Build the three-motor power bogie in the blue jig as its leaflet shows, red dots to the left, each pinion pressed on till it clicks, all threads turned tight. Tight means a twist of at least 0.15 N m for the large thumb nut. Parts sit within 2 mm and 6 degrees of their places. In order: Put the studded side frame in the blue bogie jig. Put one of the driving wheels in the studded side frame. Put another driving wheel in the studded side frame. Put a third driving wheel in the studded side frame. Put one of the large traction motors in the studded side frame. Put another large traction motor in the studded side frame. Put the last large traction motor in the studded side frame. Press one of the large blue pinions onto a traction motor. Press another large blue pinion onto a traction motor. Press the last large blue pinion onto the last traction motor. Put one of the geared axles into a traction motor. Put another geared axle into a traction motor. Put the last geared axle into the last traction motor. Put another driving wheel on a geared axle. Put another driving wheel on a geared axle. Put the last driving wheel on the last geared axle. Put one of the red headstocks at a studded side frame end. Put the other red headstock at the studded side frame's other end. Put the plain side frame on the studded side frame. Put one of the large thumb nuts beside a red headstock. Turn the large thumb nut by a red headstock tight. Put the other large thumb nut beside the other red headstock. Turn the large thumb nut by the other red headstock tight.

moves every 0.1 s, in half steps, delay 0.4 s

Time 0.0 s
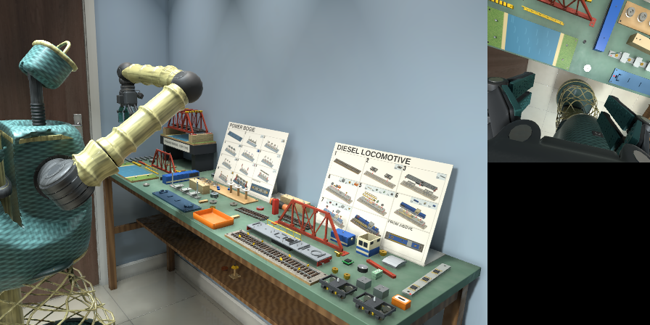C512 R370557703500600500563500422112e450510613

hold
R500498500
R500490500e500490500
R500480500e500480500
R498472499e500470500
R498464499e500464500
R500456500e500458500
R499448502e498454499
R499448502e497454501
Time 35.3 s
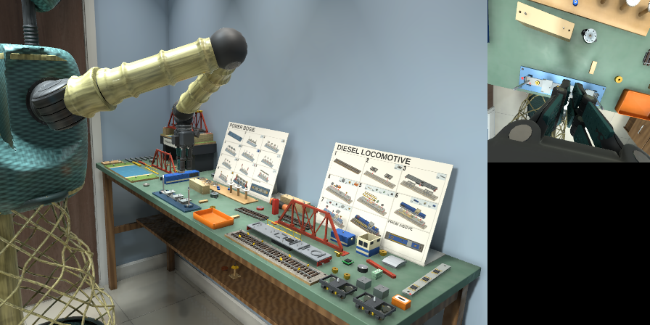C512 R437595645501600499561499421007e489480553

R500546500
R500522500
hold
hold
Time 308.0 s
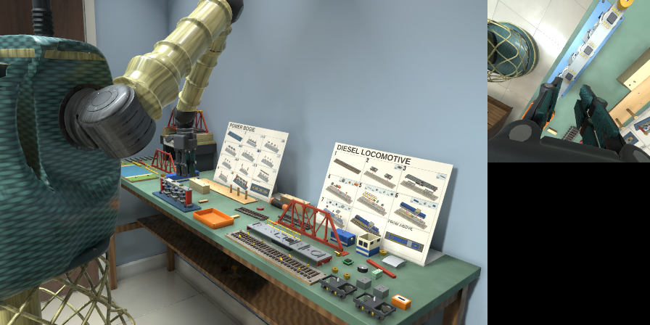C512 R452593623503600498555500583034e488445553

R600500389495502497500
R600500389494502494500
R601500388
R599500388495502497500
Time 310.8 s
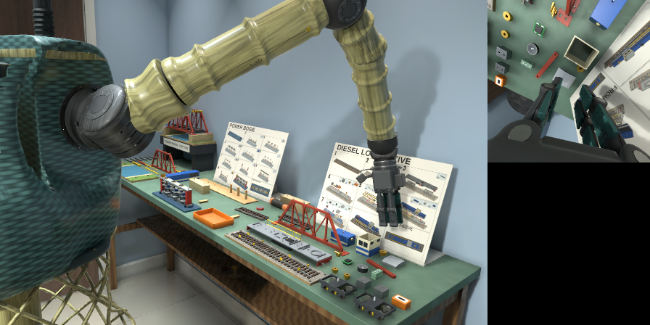C512 R613603523516597480563506578034e548461467

R500524500
hold
hold
hold
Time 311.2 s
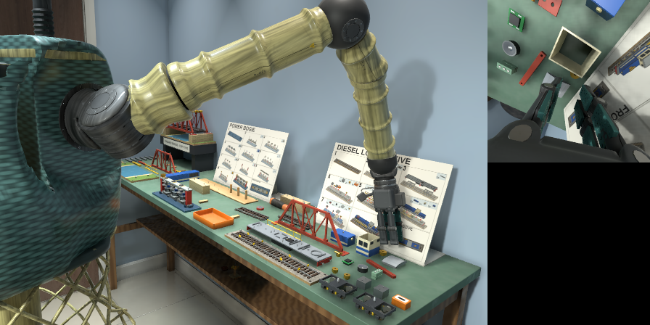C512 R614615523516597480563505578034e552469473

R499500502
hold
hold
hold
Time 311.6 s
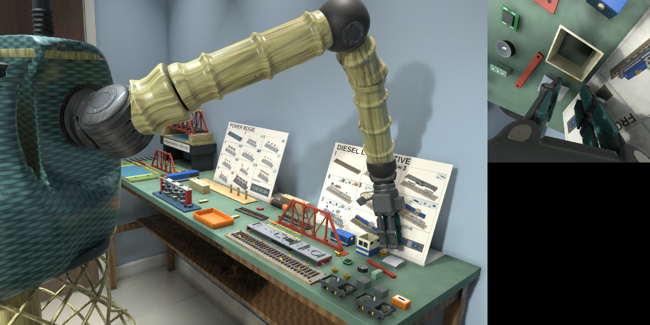C512 R614615523517597481563505578034e552470473

hold
hold
R497498501
R497496501
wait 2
R500500500500500500493
R499502502500502500500
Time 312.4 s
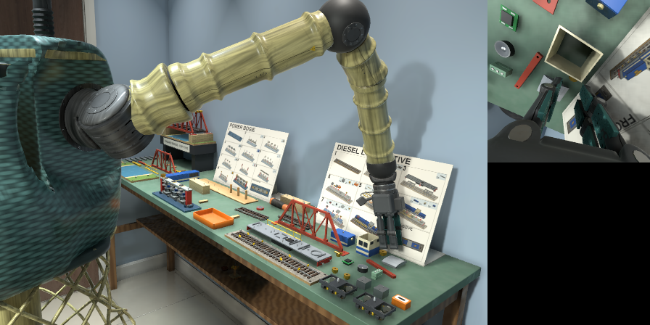C512 R614615524517597481563505578034e552470473

R496504502499508502500
R496506502497510501500
R496508502498510499500
R495510504500510500500
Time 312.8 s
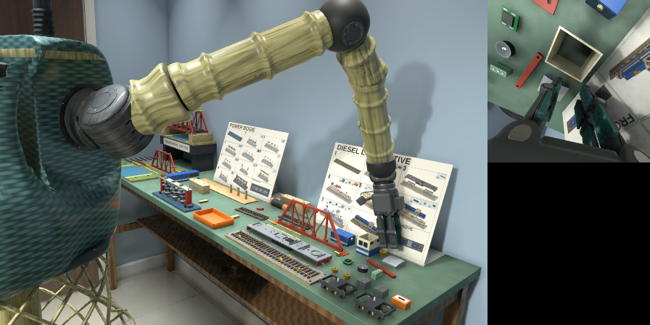C512 R614615524517597481563505577027e552470473

R496510502
R499508502500502500500
R500508500
R497510501
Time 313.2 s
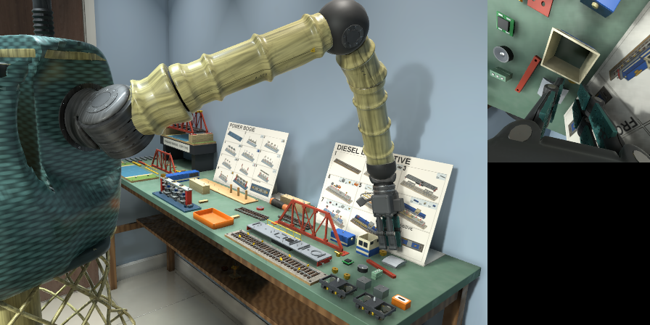C512 R614617524514597479569506572027e552471476

R498508499
R500504500
hold
hold
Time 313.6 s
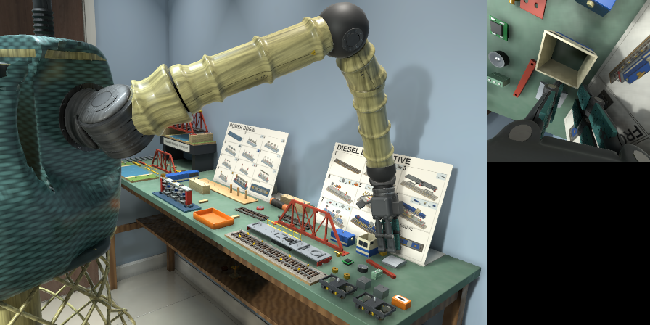C512 R613620524514597478570506571027e553473477

hold
R498502499
R498506499
hold
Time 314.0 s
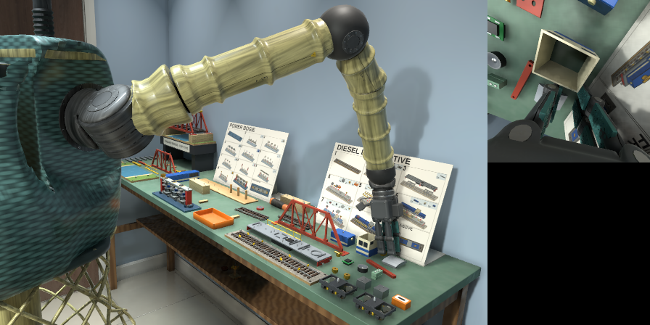C512 R614620524514597478570506571027e553473477

hold
R500500500500500500491
hold
hold
hold
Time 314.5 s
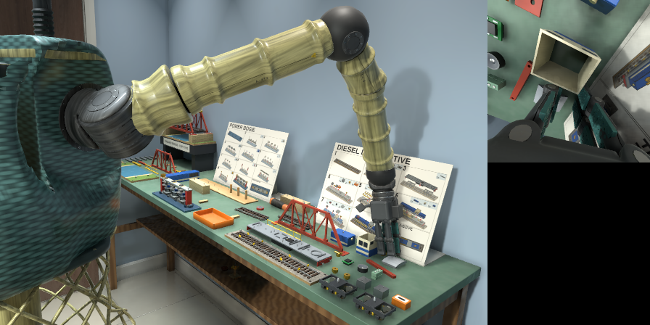C512 R614621524514597478570506571027e553474477

hold
R497500501500500500496
hold
hold
hold
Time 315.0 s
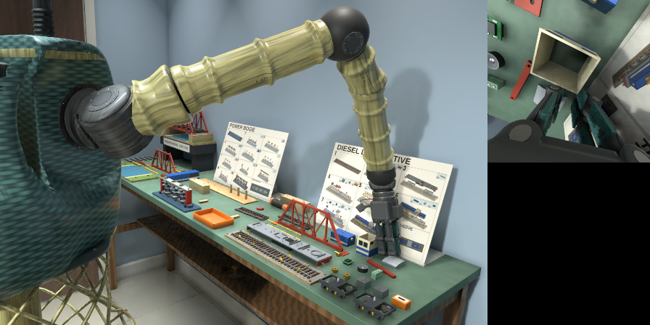C512 R614621524514597478570506571021e553474477

R500494500
R500488500
R498478499
R497466498
R498444496
R497424494e480452475
R493394489
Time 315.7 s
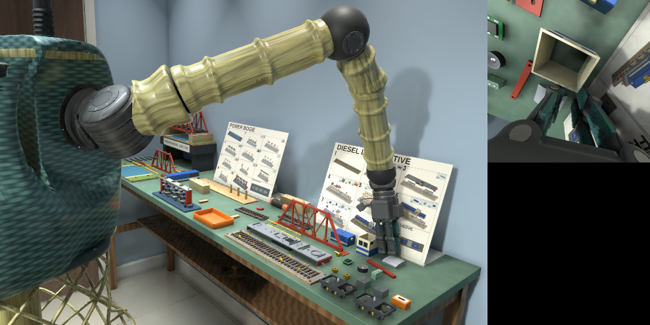C512 R614620524514597478570506571021e553473476

R484378484497498501500
R456396477495484504500
R428432468494466510500
R406468462491448516500
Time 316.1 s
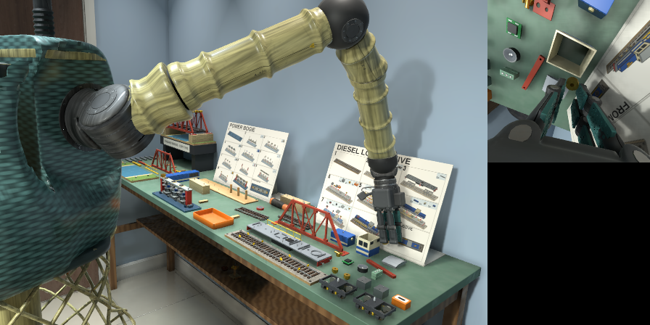C512 R613607523514597479570506572021e549462469

R392492459489434519500
R387502460488424521500
R383500463489420524500
R380498475489416524500
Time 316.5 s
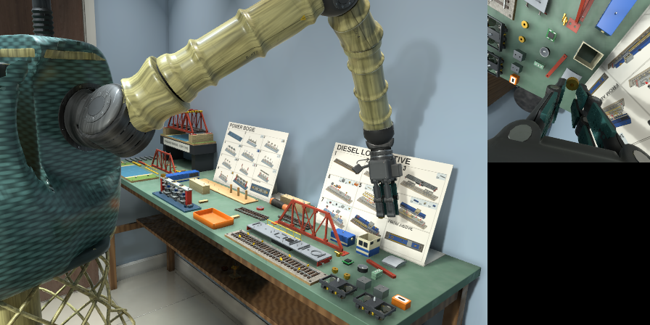C512 R599587516514597479550512586021e541450455

R379500490488412525500
R382502513488408525500
R385502536489406528500
R395500555490404529500
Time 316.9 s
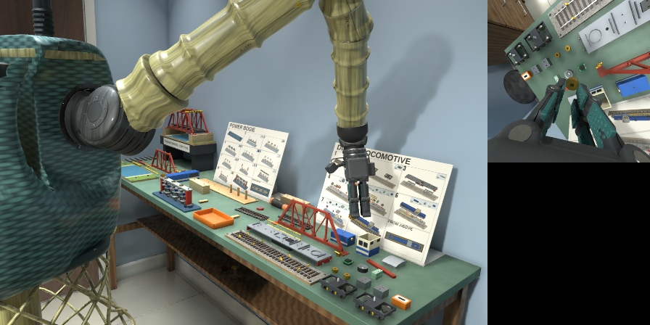C512 R578587509512597478500522598021e536446441

R402500571490402529500
R409500579492400530500
R414500586492398530500
R414500586494398531500
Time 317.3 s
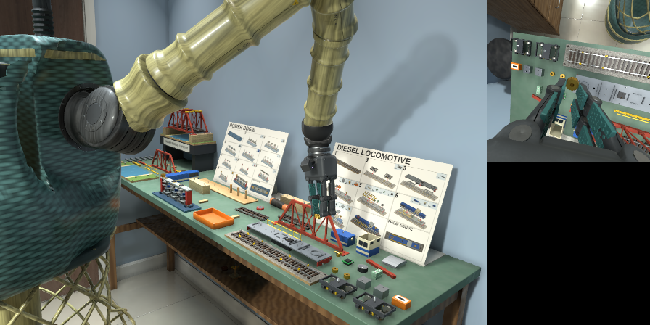C512 R553587513509597477434524571021e537447442

R414500586494398531500
R415500587495398532500
R415500587495396532500
R415502587498396531500
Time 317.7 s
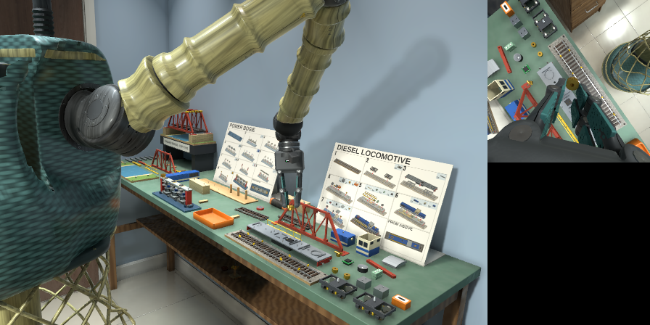C512 R532587532506597475400505494021e542451457

R415502587498398531500
R414500586498398531500
R414500586498398531500
R415502587500400532500
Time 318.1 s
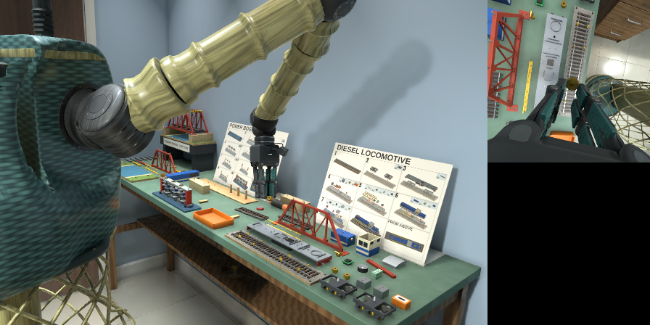C512 R514587551504597475434484427021e544456477

R415502587500404532500
R415502587501406531500
R413502588502408529500
R413502588502410529500
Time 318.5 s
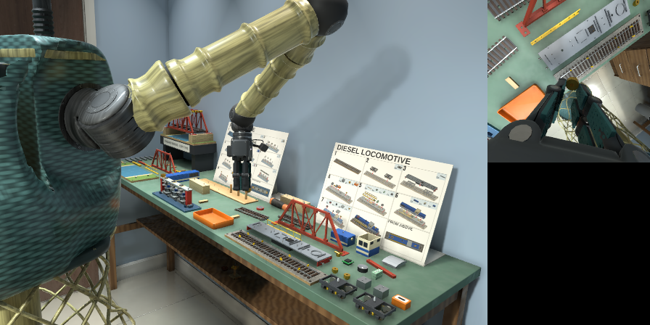C512 R498587568502597475498475403021e544463498

R413500588503414527500
R415502587503418527500
R414502586504422525500
R415502585503428523500e456542588
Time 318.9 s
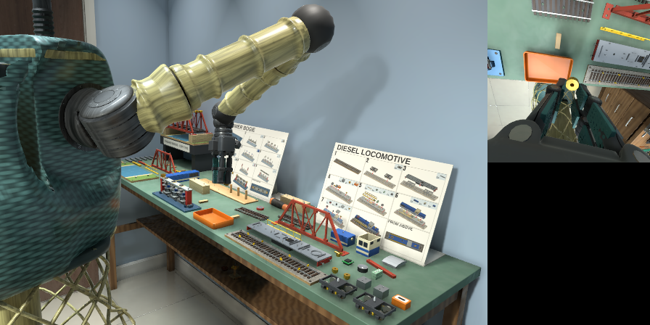C512 R479587586498597474565481427021e540472518

R420504579502436520500e456540581
R442516557503456515500e469538558
R468530532502478508500
R488536514502492504500
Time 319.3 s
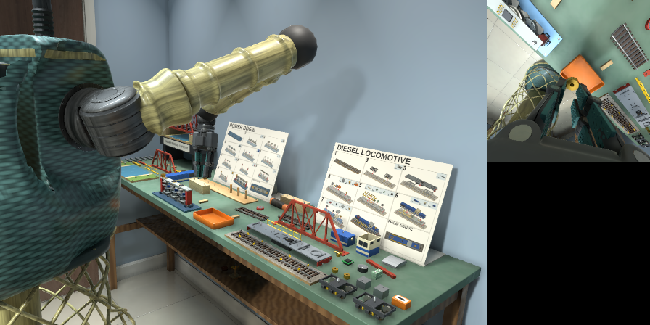C512 R461587605496596474597498477021e532481538

R495532504
R497518501
hold
R500500500
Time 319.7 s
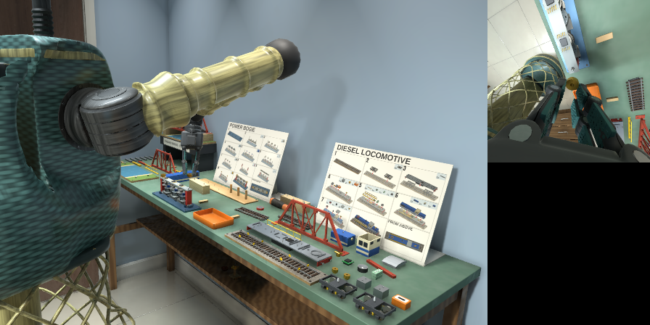C512 R451592616495596473600507505021e527488548

hold
hold
hold
hold
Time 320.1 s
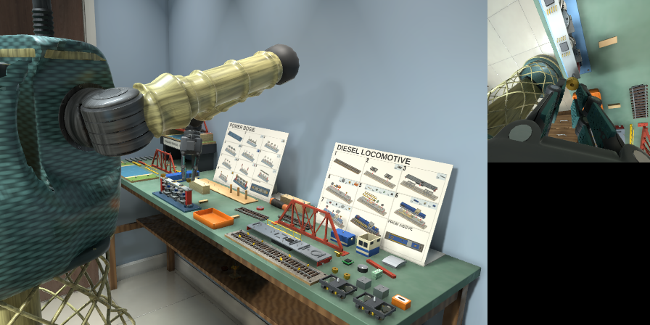C512 R451595616495596474600507505021e527490548

R499502497502500501500
R499506497
R500508500
R500510500
R498512499
R498510499
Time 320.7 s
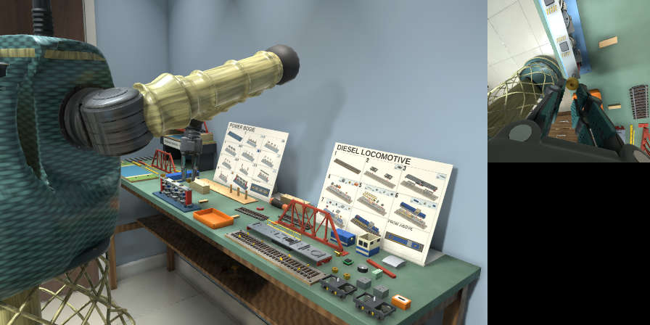C512 R451596615494597474600507505021e527490548

R500510500
R499508502
R499506502
R500506500
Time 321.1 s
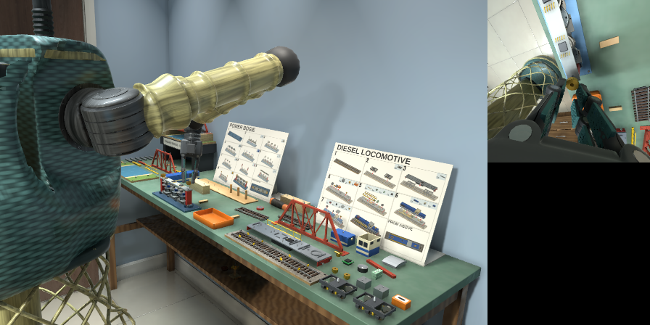C512 R451598615494596474600507505021e527491549

R498506499
R500500500
hold
hold
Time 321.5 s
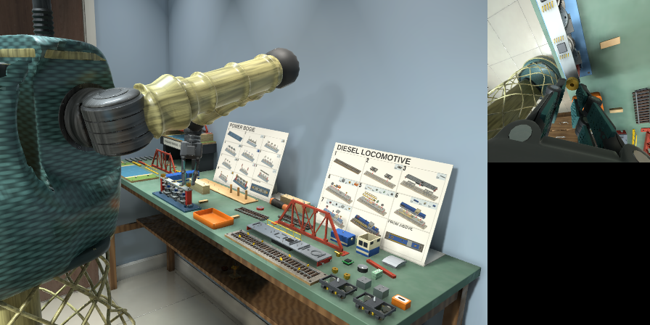C512 R451599616494596474600507505021e527492549

hold
hold
hold
hold
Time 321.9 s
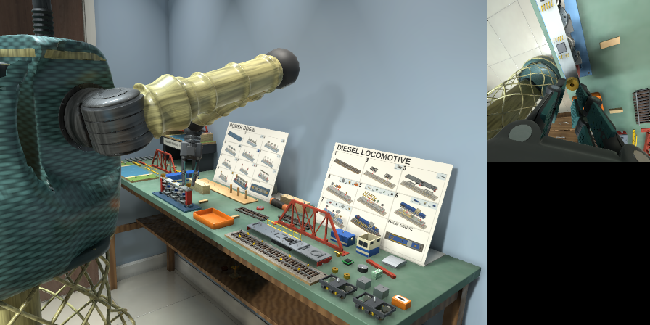C512 R451599616494596474600507505021e527493549

R500502500
R499502502
hold
R497502501
R497502498
R498502496
R500502496
hold
R502500501
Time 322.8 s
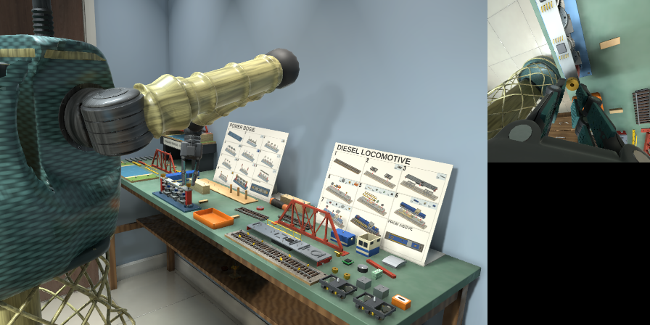C512 R450599616494597474600507505021e527492549

hold
R501500503
hold
hold
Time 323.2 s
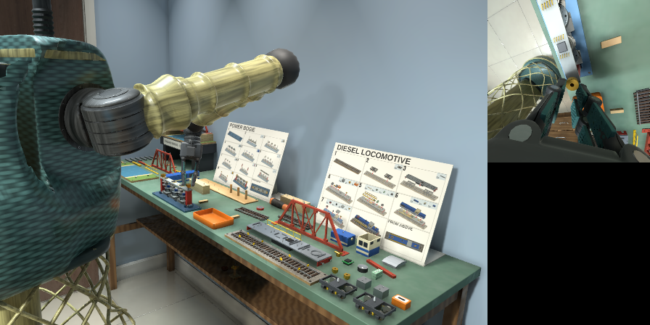C512 R450600615494596474600507505021e527493549

R498498499
hold
hold
hold
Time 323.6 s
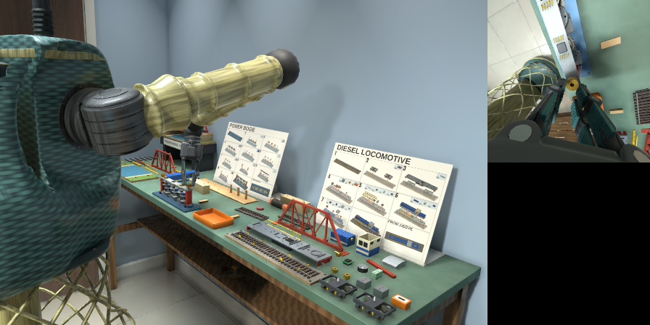C512 R451600616494596474600507505021e527493549

hold
hold
R500500500
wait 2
R500502500
R500504500501500498500
R500506500
R500506500
R500506500
R500500500
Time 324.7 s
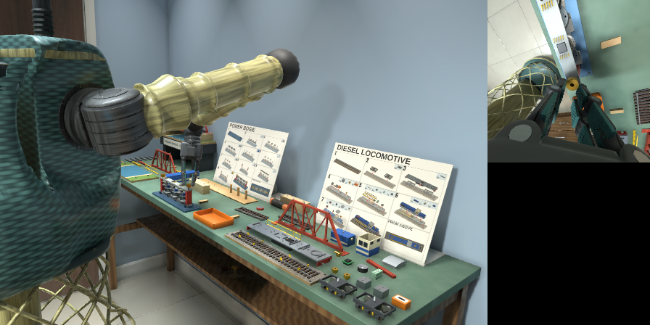C512 R451600615495597475600507505021e527493549

hold
hold
hold
hold
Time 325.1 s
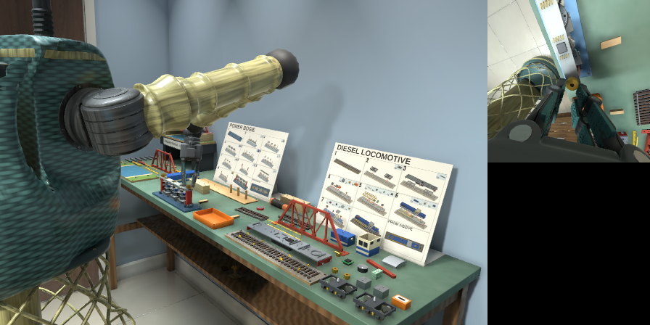C512 R451601615495597475600507505021e527493549

hold
R500500500500500500510
R500500500500500500509
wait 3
R499500502504500500500
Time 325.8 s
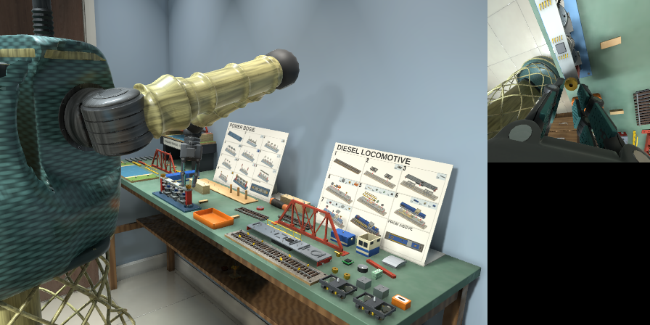C512 R451601615495597475600507505030e527493549

R500502504510500499500
R498502508518498497500
R496504511524498495500
R496504514524500495500
R497504512521500496500
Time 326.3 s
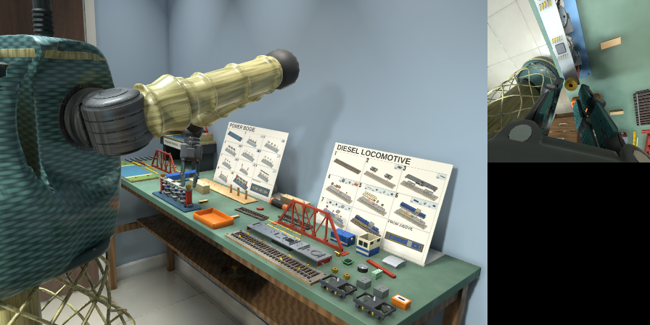C512 R451601616495597478600506506030e528493549

R499502509516500496500
R499502506511500497500
hold
hold
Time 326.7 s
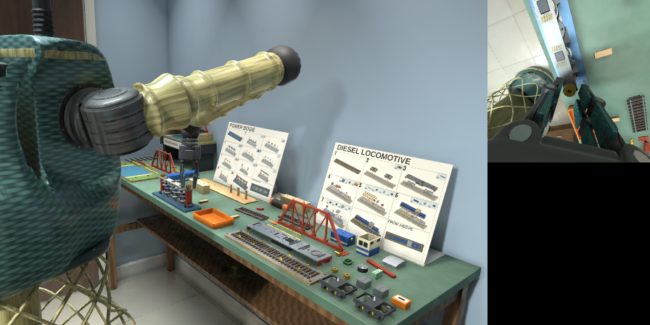C512 R450602619499600495600502507030e528489547

hold
hold
hold
R498500499
